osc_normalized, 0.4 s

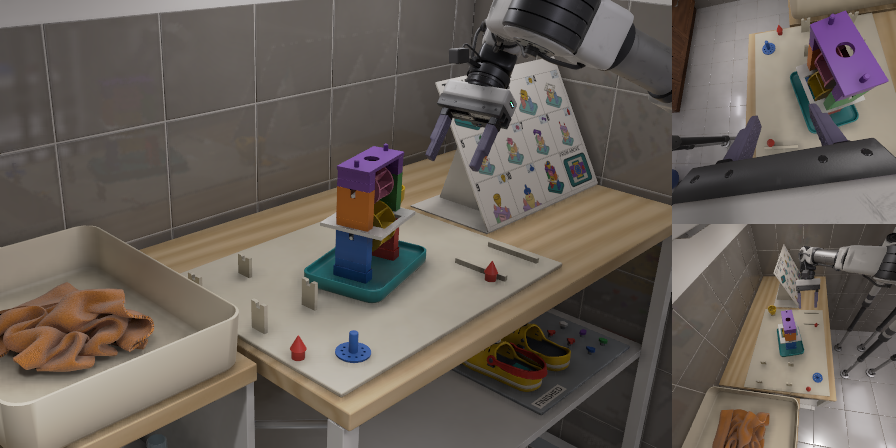R 618 125 211, -1 64 -77, 100 2 1, 68. Base. Camera 27 1183 590, 57 -73 -38, -78 -62 2

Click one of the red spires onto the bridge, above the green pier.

[-0.297, -0.186, -0.460, -0.123, 0.011, -0.175, -0.23, 0.000, 0.000, 0.000]
